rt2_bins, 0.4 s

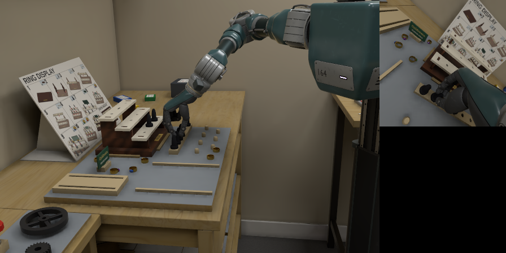R 386 -353 72, 0 0 -100, 86 -52 0, 6, tips 15 34 125, 24 54 126, 6 56 125, -10 40 66, -21 40 59. Base. Camera 782 802 478, -34 -89 -30, -93 37 -4

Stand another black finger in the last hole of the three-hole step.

0 131 127 139 128 128 128 255 129 134 126 127 125 127 128 125 128 128 128 124 128 128 125 128 128 128
